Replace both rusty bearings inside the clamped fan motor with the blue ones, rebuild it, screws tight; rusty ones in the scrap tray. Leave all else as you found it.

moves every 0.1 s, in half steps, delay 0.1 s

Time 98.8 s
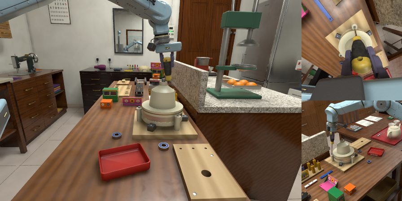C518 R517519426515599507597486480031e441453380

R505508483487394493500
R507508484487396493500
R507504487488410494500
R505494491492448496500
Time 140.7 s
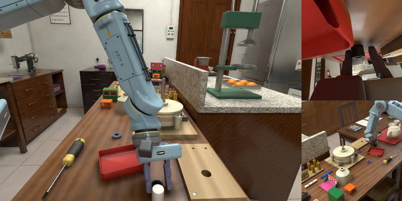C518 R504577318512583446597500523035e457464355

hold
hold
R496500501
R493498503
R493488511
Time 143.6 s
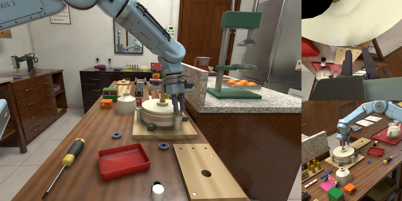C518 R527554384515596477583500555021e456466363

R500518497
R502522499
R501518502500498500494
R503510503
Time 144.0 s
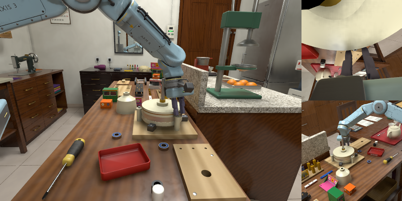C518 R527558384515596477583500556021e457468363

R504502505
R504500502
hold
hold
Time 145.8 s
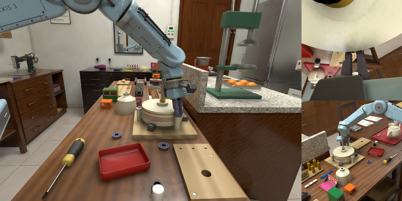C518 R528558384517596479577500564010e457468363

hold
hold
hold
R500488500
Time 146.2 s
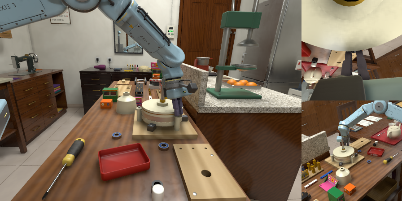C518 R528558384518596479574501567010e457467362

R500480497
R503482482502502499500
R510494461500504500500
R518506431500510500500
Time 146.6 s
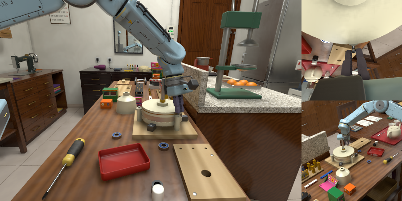C518 R529555382518596479575500566010e456465361

R524518409500514500500
R526530399500514500500
R525538405500514500500
R519544428500512500500
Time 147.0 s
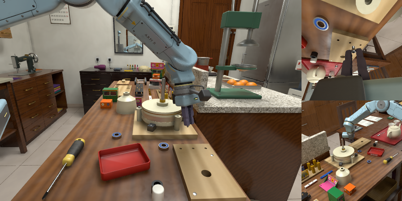C518 R534559362516596478581500559010e459467352

R512542457
R504538479500502500500
R502528493
R500516500
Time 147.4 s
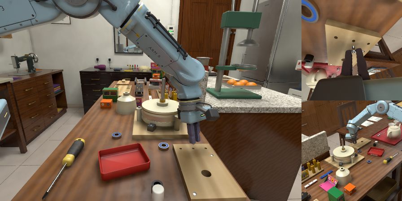C518 R536568354515596477583500555010e463473346

hold
hold
R503502503
R504506505
R503510503
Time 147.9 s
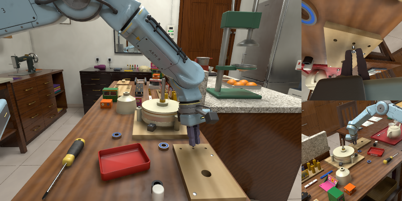C518 R536569354515596477583500555010e463476347

R501512502
R500508500
hold
hold
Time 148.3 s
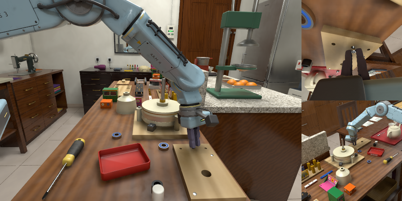C518 R537571354515596477583500555010e464477347

R502504499
R502508499
R500508500
hold
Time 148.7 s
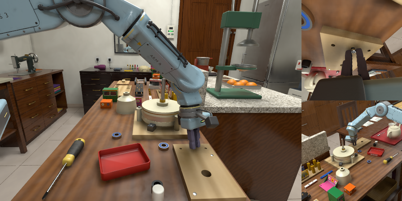C518 R537572354515596477583500555010e464478347

hold
hold
R500500500500500500509
hold
hold
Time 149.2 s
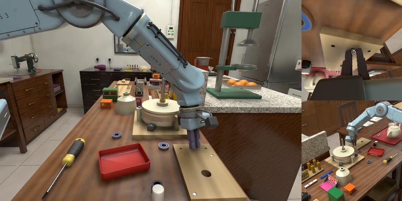C518 R537573354515596477583500555012e464478347

hold
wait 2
R499498498
R496494498
R496482498
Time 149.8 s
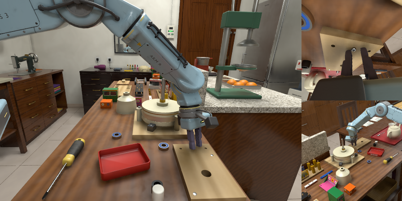C518 R537572354515596477583500555019e464478347

R494472499500502500500
R480472504500512500500
R458476511500526500500
R435474527500546500500
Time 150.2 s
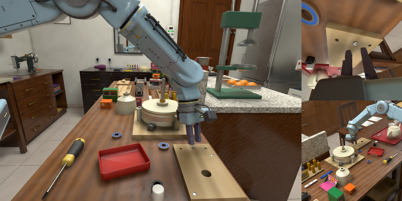C518 R534568354514596477585500552019e462472347

R418472541500564500500
R412472551500580500500
R411472559501592502503e470462542
R420474563501596502500
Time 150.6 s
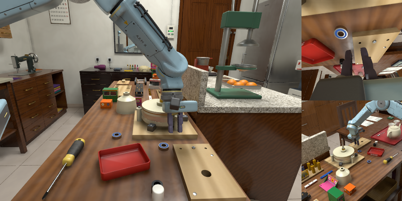C518 R518562362503596473600499509019e456461356

R426474568501598502500
R434474577500600500500
R440476585500598500500
R448478591500594500500
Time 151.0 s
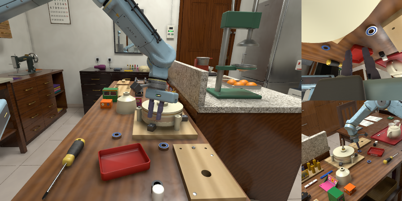C518 R500556379484597481575499434022e449455367

R452478596500590500500
R464482592500574500500
R475488580502558499500
R486494563502540499500
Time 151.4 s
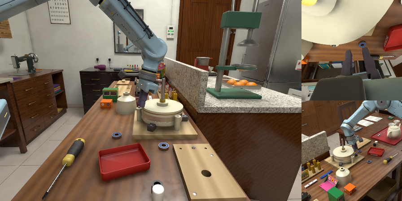C518 R492552397477597493528499404022e444453374

R493500545500524500500
R496512524500512500500
R499522508
R500516500
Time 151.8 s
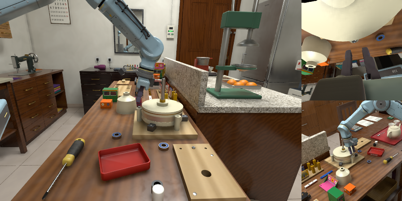C518 R489553407476597498506500400022e443455379

hold
hold
R502510499
R503520500
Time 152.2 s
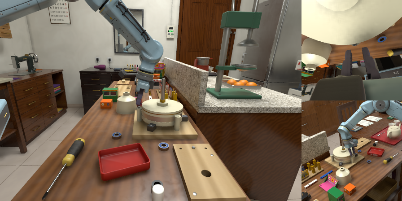C518 R489554407476597498507500400022e443455379

R502522499
R500516497500500500493
R501510494
R501504494
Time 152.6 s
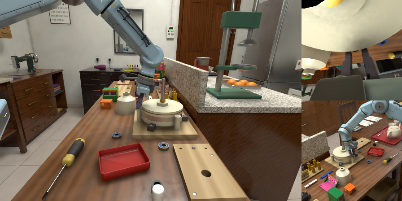C518 R490558407476597498507500400017e444458379

hold
hold
R500500500500500500493
hold
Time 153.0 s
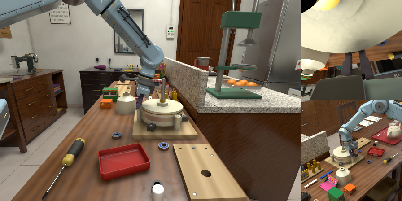C518 R490558406476597498507500400013e445458379

hold
hold
R500500500500500500497
hold
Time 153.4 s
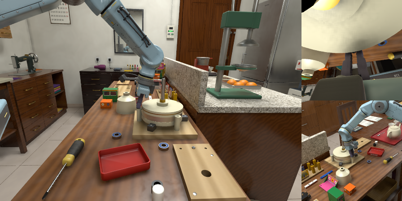C518 R490558406476597498507500400010e445458379

hold
R500500500500492500500
R500498500500484500500
R500496500500482500500
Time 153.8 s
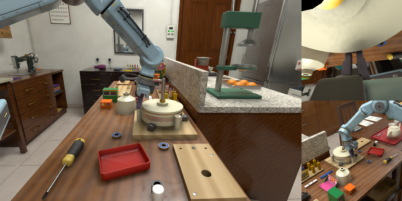C518 R490558406476597497512500401010e445458379

R500496500500484500500
R500498500500488500500
hold
hold
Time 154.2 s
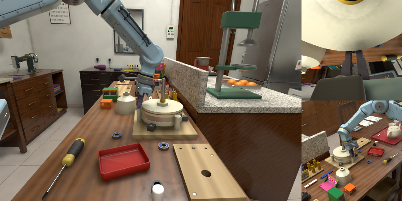C518 R490558406476597495521500402010e445458379

R500490500
R499480496
R499476477500502500500
R503478453
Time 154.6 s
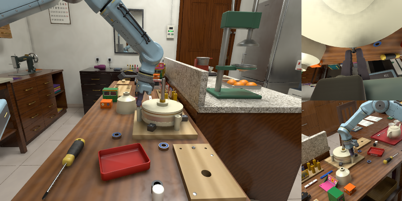C518 R489555405477597495521500402010e444457379

R512484426500504500500
R522490410500506500500
R534496400500508500500
R544504402500508500500
